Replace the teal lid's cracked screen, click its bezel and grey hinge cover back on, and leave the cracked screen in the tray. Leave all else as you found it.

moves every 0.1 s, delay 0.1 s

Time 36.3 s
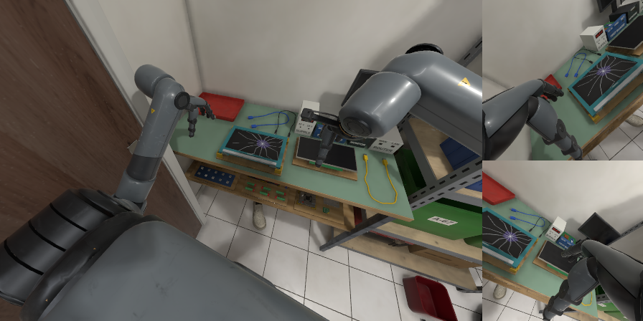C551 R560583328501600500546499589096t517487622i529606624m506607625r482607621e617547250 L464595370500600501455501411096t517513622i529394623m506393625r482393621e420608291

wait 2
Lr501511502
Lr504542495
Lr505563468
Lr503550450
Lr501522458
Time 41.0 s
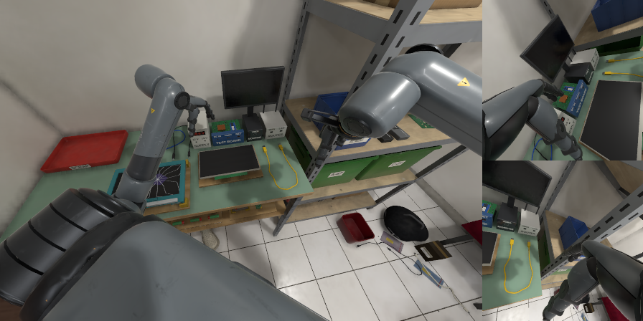C552 R560584328500600500546500589096t517487622i529606623m506607625r487540567e616547248 L464595370500600500455500411096t517513622i529394623m506393625r487460567e419608289

B499500518
B499500532
R499501503 L499502503 B500500544
B500500553
L498500500 B500500561
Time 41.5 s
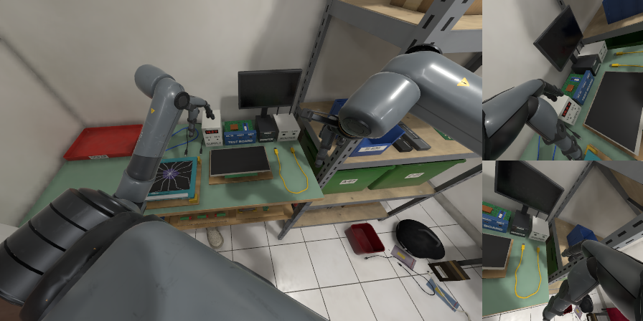C551 R560583328500600500546500589096t517487622i529606623m506607625r487540567e617547247 L464595370500600501455501411096t517513622i529394623m506393625r487460567e421608293

L498499498 B500500567
B500500573
B500500577
R500500501 B500500578
R499500501 L499500500 B500500577
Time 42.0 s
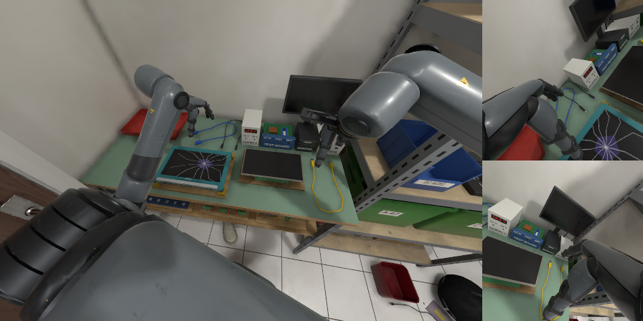C551 R560583328501600500546500589096t517487622i529606623m506607625r487540567e617547250 L464595370500600501455501411096t517513622i529394623m506393625r487460567e420608291

B500500574
B500500571
B500500564
B500500555
L502500500 B500500545
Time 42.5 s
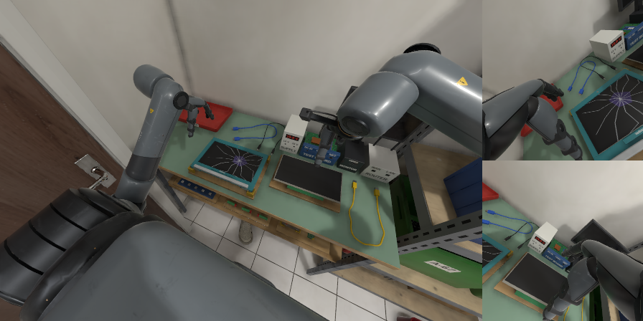C551 R560583328501600500546500589096t517487622i529606623m506607625r487540567e618547248 L464595370500600501455501411096t517513622i529394623m506393625r487460567e422608293

R502500499 B500500535
B500500523
B500500511
R502500499 L502499500
hold
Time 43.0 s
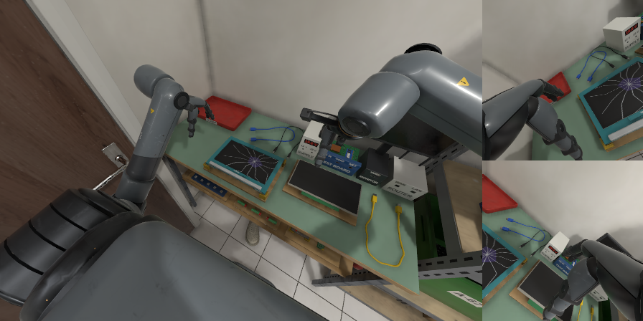C551 R560583328501600500546499589096t517487622i529606623m506607625r487540567e618547250 L464595370500600501455501411096t517513622i529394623m506393625r487460567e421608291

L501500500
hold
hold
R492506505504497501500t500501500i500499500m500499500 L503503506499492498500t500499500i500501500m500501500
R486512510508493503500t500506502i499494501m500493500 L506507512499485495500t500494502i499506501m500507500
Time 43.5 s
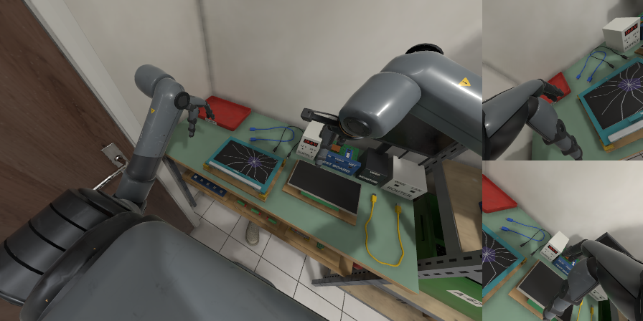C551 R560583329500600501546499589096t517487622i529606624m506607625r487540567e618547250 L464595371501600501456501410096t517513622i529394624m506393625r487460567e421608291

R485516514511492503500t500512502i499489501m500488500 L509512513499483494500t500488502i499511501m500512500
R485517515514493504500t500514501i499486501m500488500 L510517508500484495500t500486501i499514501m500512500
R484517515516494504500t500511500i499488500m500488500 L510524494502493497500t500489500i499512500m500512500
R484517516517494503500t500509499i499489500m500488500 L510530479504503500500t500491499i499511500m500512500
R483516516517494503500t500511500i499489500m500488500 L509534469505511502500t500489500i499511500m500512500
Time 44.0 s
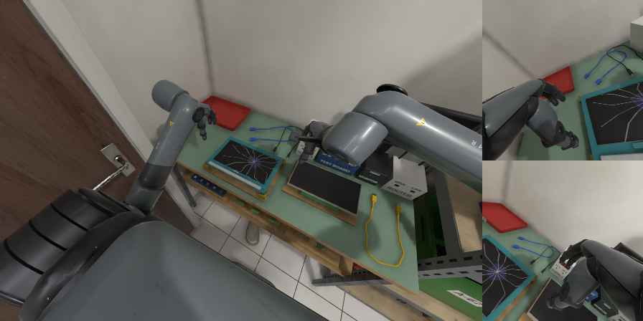C551 R551592337493597524534480592070t517503624i527588625m506590625r487540567e617554248 L470605373509600502477504403070t517497624i527412625m506410625r487460567e424612287

R482518516517493503500t500513500i499488500m500488500 L508538464505516502500t500487500i499512500m500512500
R479519515515491501500t500512500i499488500m500488500 L508539463505518502500t500488500i499512500m500512500
R476521514512490498500t500510500i499488500m500488500 L509537464505517502500t500490500i499512500m500512500
R474520511506488495500t500509500i499487500m500488500 L508530474504511501500t500491500i499506500m500505500
R473518507501486493500t500509500i499489500m500488500 L506521485t500492500i500504500m500505500
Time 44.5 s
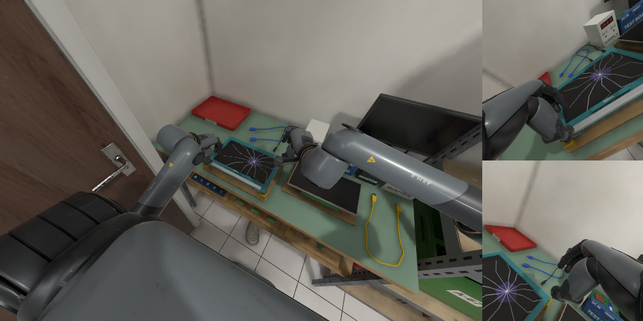C551 R540602347487588546519457588034t517520624i526570625m506571625r487540567e615565250 L474624354506599510450511414034t517480624i526430625m506429625r487460567e418615260

R475515503496486492500t500510500m500495500 L504511494t500497499i500504499m500503499
R477513500493486493500t500507500i500498500m500498500 L501504498t501485496i499510497m500511497r500500497
R477511499492486493500t501509498i499494498m500494498r500500499 Lt500499500i500501500m500501500r500500499
R478510498491487493500t500501500i500499500m500497500r500499500 Lt501490498i500504499m500504499r500500499
R478511498490487493500t500505499i500497499m500498499r500500499 Lt499506502i500495502m500496502r500500502
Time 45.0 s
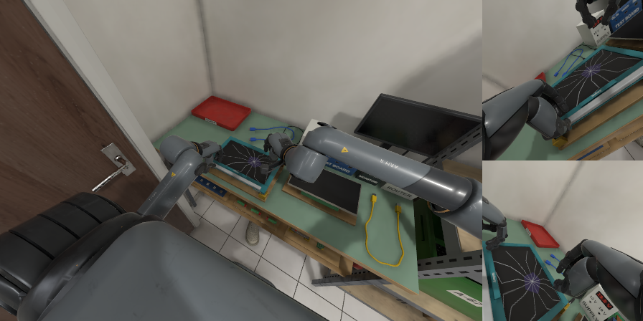C551 R526610347490594533489466593010t518533623i525558624m506560624r487540566e609562259 L476629352506599510449512415017t517469622i525437624m506435624r487460565e417614253

R477513498490487494500t501515496i500494498m500495498r500500498 Li500496501
R477515500490488495500t500501500i500501500m500499500r500501500e483496518 Lm500497501
R477518501490488495500t499496501i500504501m500502501r500500501e480501518 Lt500502500i500499500
R475524504491490496500t499492502
R476528507493492497500
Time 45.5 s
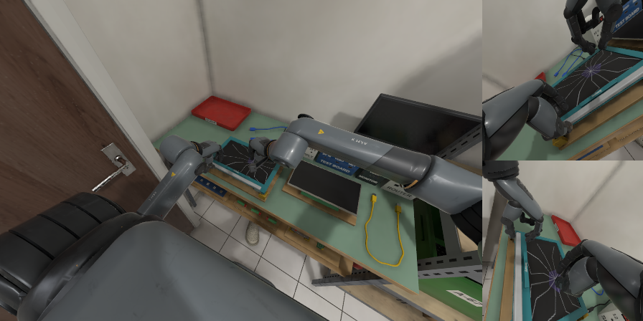C551 R513620347495599511464488592008t517535623i525560624m506560624r487540566e597560271 L476629352506599510449512415024t517473623i525433625m506433625r487460567e417614254

R481526508
R488520508
R495512504
R499504501
R500500500
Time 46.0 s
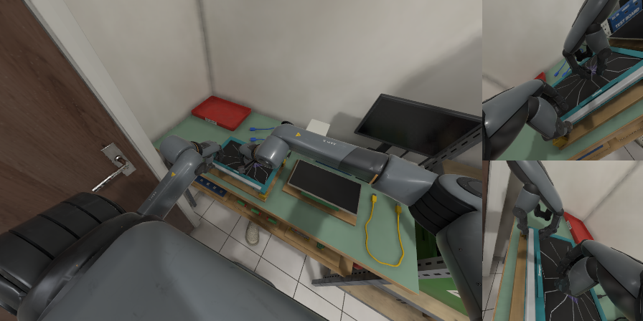C551 R507630350496600508460492591010t517533623i525560624m506560624r487540566e590564275 L476629352506599510449512415024t517473623i525433625m506433625r487460567e418614254

L500500500
hold
hold
hold
R501505500 L500505500
R501510501500501499500 L500511500501499499500
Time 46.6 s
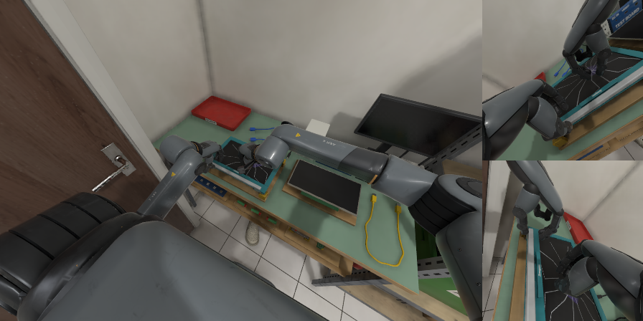C551 R507630350496600508460491591010t517533623i525560624m506560624r487540566e590564275 L476629352506599510449512415024t517473623i525433625m506433625r487460567e418614254

R501512501 L500514499
R501512501500501500500 L500513499500499499500
R501512501500501500500 L501508499
R500511500500501500500
R501509500 L500500500
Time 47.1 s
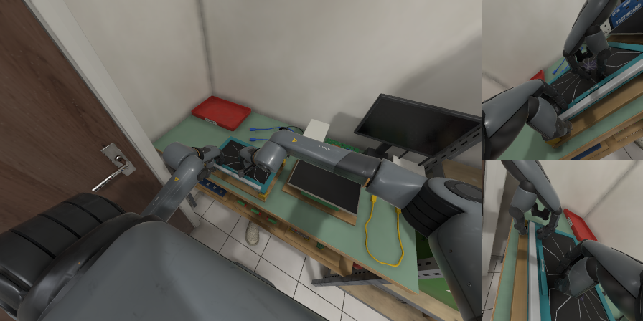C551 R507635351497600508461491592010t516533623i525560624m506560624r487540566e589566275 L476634352508599511450513414024t517473623i525433625m506433625r487460567e419614251

hold
Rt501499501
hold
Rt501498501
hold
Rt502498501 L499501503
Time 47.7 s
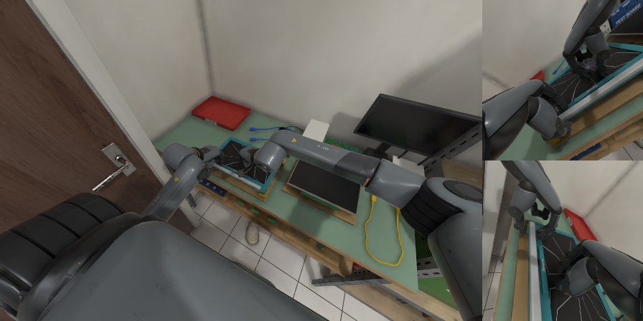C551 R507635351497600508462492592009t516534623i525560624m506560624r487540566e588567276 L476634352508599511450513414024t517473623i525433625m506433625r487460567e419614251

hold
L500501503
Rt502497501
hold
Rt501497502
Lt500495500i499505500m500505500
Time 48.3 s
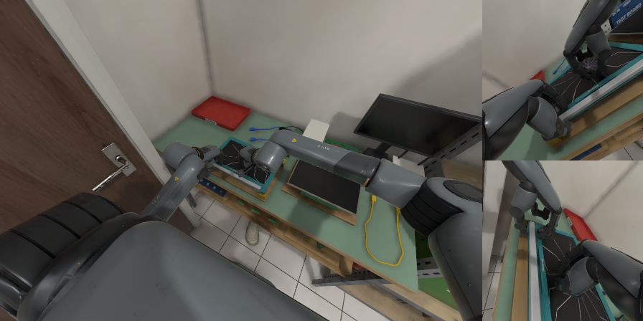C551 R507635351497600508462492592010t517534623i525560624m506560624r487540566e588566276 L476634353508599511450513414024t517473623i525433625m506433625r487460567e418614251

hold
Li499506500m500505500
Lt500497500i499506500m500505500
Lt500497500i499506500m500505500
Rt502496500 Lt500497500i500501499m500500499
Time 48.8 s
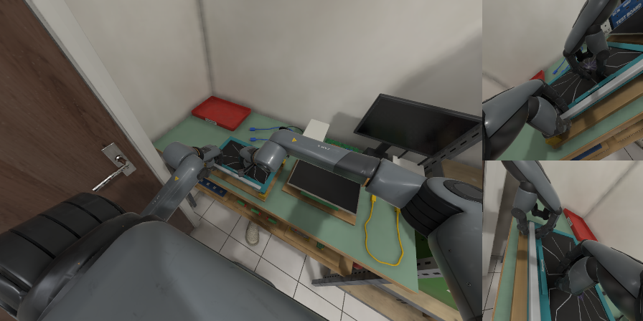C551 R507635351497600508462492592010t517534624i525560624m506560624r487540566e588566276 L476634353508599511450513414012t517468623i525440625m506439625r487460567e418614251

Lt500496499i500505498m500503498
Lt502486495i499510496m500508496r500500497
Lt503477491i499515495m500513495
Lt503474489i499516494m500514494r500500497
L499500501499500499500i499516494r500500497
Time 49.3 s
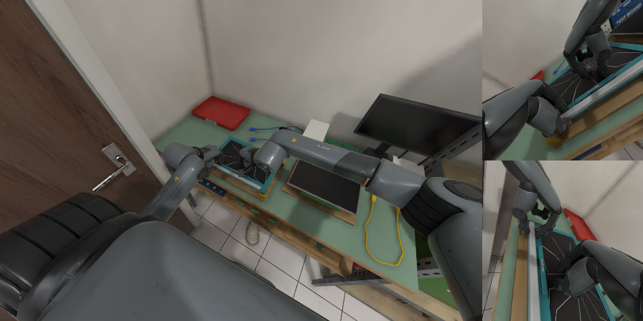C551 R507635351497600508462492592010t517533623i525560624m506560624r487540566e588566276 L476634353508599511450513414008t517466623i525441625m506441624r487460564e418614251

Rt501496501 L499497501498500497500r500500497
L499494501498500497500r500500497
L499492501498500497500r500500497
L500492502
L501493502499500499500r500499497
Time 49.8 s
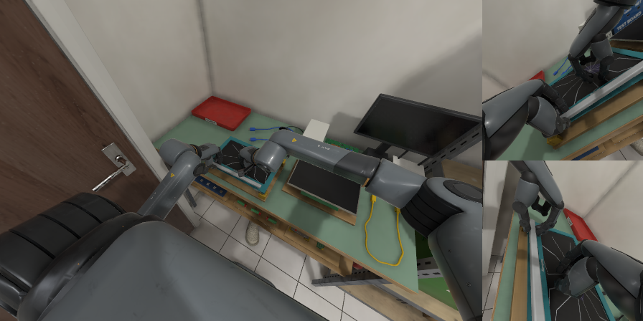C551 R507635351497600508462492592010t517533623i525560624m506560624r487540566e588566276 L476632352512599508451513414008t516466623i525441625m506441624r487460560e418614252

L500494501
Rt501496502
Lr500499499
hold
L500501502
hold
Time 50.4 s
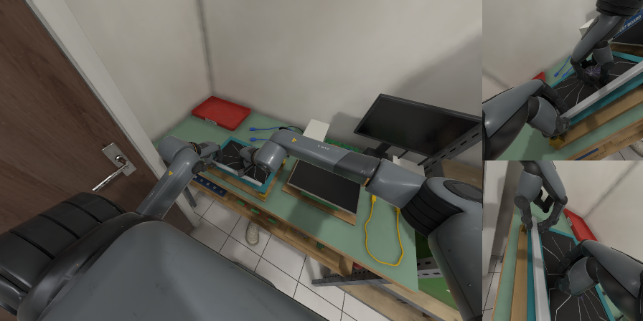C551 R507635351497600508462492592010t517534624i525560624m506560624r487540566e588566276 L476629352512599508451513414008t516466623i525441625m506441624r487458557e418614253

L500501502500500499500
hold
Rt500496501
R502502499 Lt504477491i499514495m500512495r500499500
R504488498 Lt504479492m500511495
R508473493501502500500 L500496502500499500500t503480493i499513496m500510496
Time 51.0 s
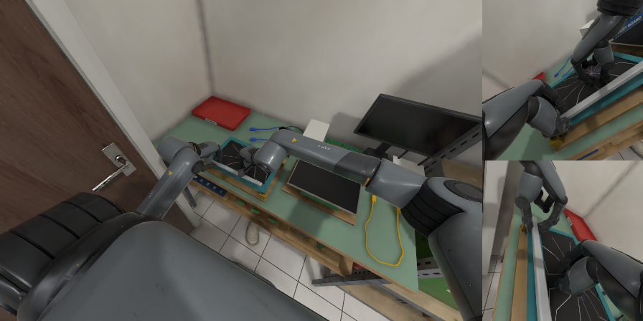C551 R507635351497600508462492592010t517534624i525560624m506560624r487540566e589566276 L476630352513599508451513414008t516466623i525441625m506441624r486458557e418614253

R513464484501506500500t500501499e522484490 L500487504t503481493m500509496
R518467474501510500500t500503499 L500485515500496501500t502482493i499512495
R522477466502513500500 L499491534500491501500m500508496
R522485467502514500500 L499498548500488501500t502482494i499511496
R518490473501512500500 L499500554500486501500m500507497
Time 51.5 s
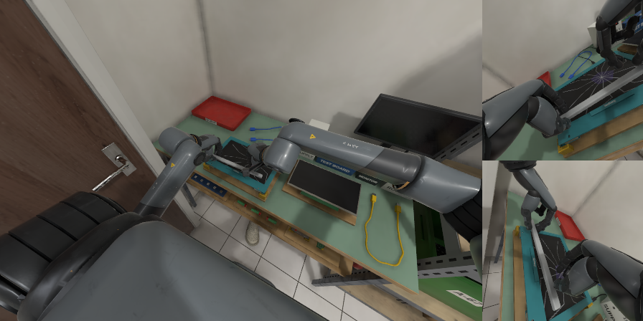C551 R516619338498599512477488597011t517533624i525560624m506560624r487540566e602558268 L475625363512599509459513410009t517467623i524442625m506441624r486457557e422616267

R511494483500508500500 L499500554501486501500
R504497492 L498501554501486501500
L497503552501486501500
R500500500 L496506551501487502500
L496507550501487502500
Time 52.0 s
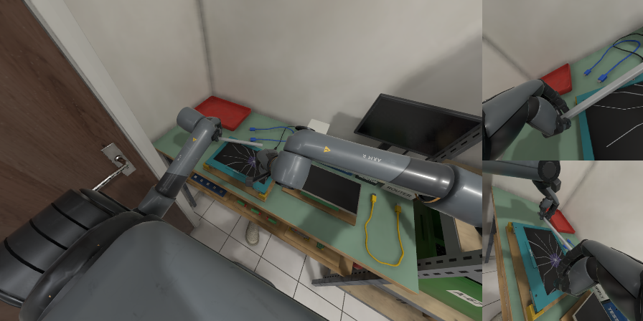C551 R520617332499599512487488598011t517533624i525560624m506560624r487540566e605557265 L474625389508599511481512403009t517467623i524442625m506441624r486457557e431616285

L497506550501487501500
L498511544501489501500
L499521533502491501500
L499529520502494501500
L499532508
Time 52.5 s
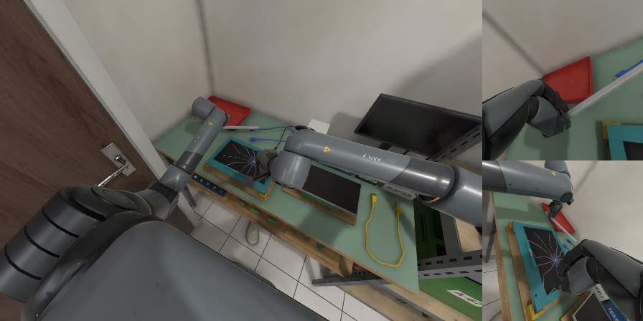C551 R520617332499599512487488598011t517533624i525560624m506560624r487540566e605557265 L472633414503599513503513401009t517467623i524442625m506441624r486457557e442610301

L500530501i499510496
L500523499
L500516499
L500513499
L500508499
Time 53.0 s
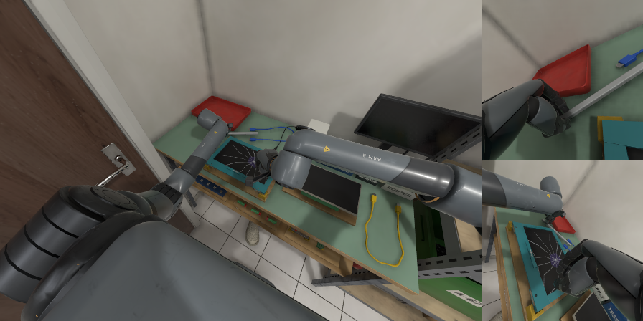C551 R520617332499599512487488598011t517533624i525560624m506560624r487540566e605557265 L472644416503599514504514401009t517467623i524442625m506441624r486457557e443612300

L500508499
hold
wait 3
R500501503
hold
hold
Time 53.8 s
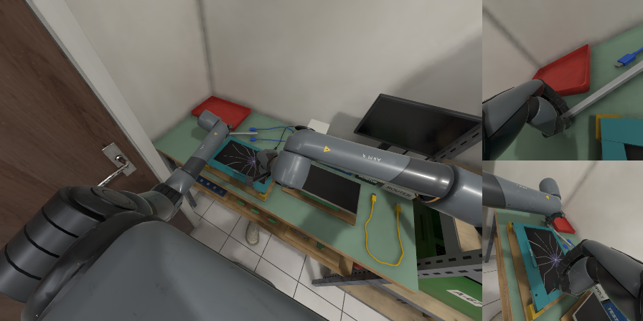C551 R520617332499599512487488598011t517533624i525560624m506560624r487540566e605557266 L472645416503599514504514401009t516466623i525441625m506441624r486457557e443612300

hold
Rt500495499i501506500m500505500 L500505500t502491498i500505499m500504499
Rt500489499i501511500m500511500 L500502500t501500500i500501500m500501500
Rt500484500i501515500m500516500 Lt500501500i500499500m500499500
Rt500486500i501513500m500514500 L500501500t500501500i500499500m500498500
R500499500m500508500 L500493499t500502500i500498500
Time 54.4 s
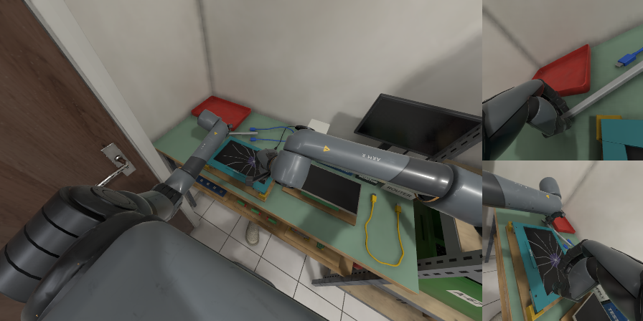C551 R520617332499599512487488598031t517523623i526571625m506571624r487540566e605557265 L472644416503599514504514401011t517468623i525440625m506440625r486457557e443612300

Rt500496500 L500483500t500503500i500498500m500498500
L500473501t500506500i501493499m500495500r500501504
L501469499500501500500t500504500i501494499r500501505
R500499499 L503469492500505499500r500501505
L505472486501510499500i500499500r500501505
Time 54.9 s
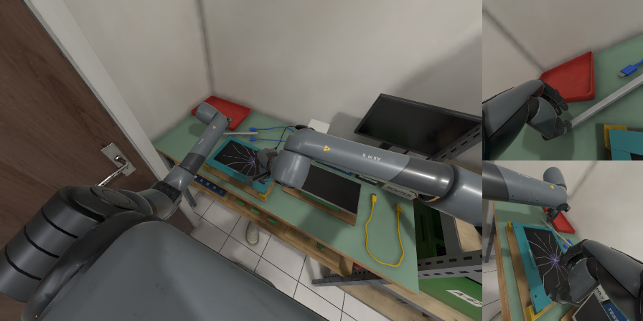C551 R520617332499599512487488598048t517514623i526579624m506579624r487540566e605557265 L473634416503599514504514401022t517473623i525434625m506434625r487458560e443611301

L506481480503514498500r500501504
L508488476505516496500r500501504
R500499500 L508493474506516495500
L509495474507516495500
L509496473507516495500
